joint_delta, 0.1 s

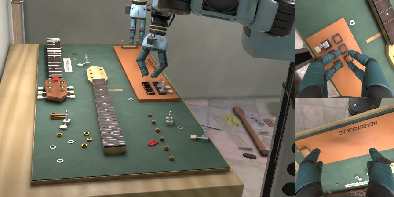R joints 82 49 -80 93 -95 94 129, 513 -235 125, 0 0 -100, -9 100 0, 112, tips 19 -66 131, 19 66 131, -19 66 131, -19 -66 131. L joints 99 11 -110 97 -89 86 75, 424 35 76, 8 26 -96, 98 -17 4, 15, tips 19 16 131, 19 -16 131, -19 -17 131, -19 17 131. Torso joints 722. Base. Camera 288 1394 574, 9 -91 -40, -99 -13 7

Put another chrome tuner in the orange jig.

Rt500500500i500500500m500500500r500500500 L503501503501503503500501t500500500i500500500m500501500r500500500 B500500500
